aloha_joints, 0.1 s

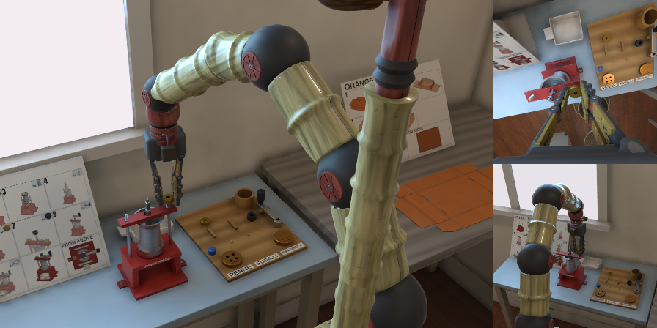R joints 3 27 20 79 0 55 -160, 681 -31 238, -1 0 -100, -38 -92 0, 25. Torso joints 272. Camera -304 641 1118, 61 -57 -55, -67 -74 3
[0.050, 0.464, 0.349, 1.381, 0.002, 0.956, -2.798, 0.19, 0.272]

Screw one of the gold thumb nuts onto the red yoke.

[0.052, 0.461, 0.353, 1.387, -0.001, 0.949, -2.798, 0.00, 0.272]
